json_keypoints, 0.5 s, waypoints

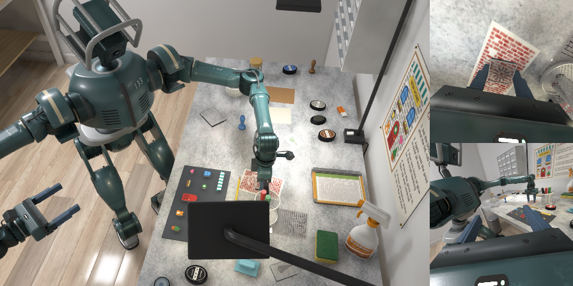R 365 -313 239, -13 99 0, 99 13 0, 90. L 542 280 17, 0 0 -100, 75 -67 0, 51. Base. Camera 1089 -317 1086, -55 40 -73, 60 80 -2
{"right": {"points": [380.9, -432.3, 238.7, 310.4, -320.7, 238.8, 419.4, -306.0, 238.9]}, "left": {"points": [541.9, 280.1, 137.1, 568.9, 256.2, 17.3, 515.8, 303.6, 17.0]}, "base": [0.0, 0.0, 0.000]}

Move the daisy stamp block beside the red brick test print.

{"right": {"points": [380.8, -432.4, 238.8, 310.3, -320.8, 239.0, 419.3, -306.1, 239.0]}, "left": {"points": [541.7, 280.0, 135.1, 575.0, 250.5, 15.2, 509.2, 309.3, 14.9]}}
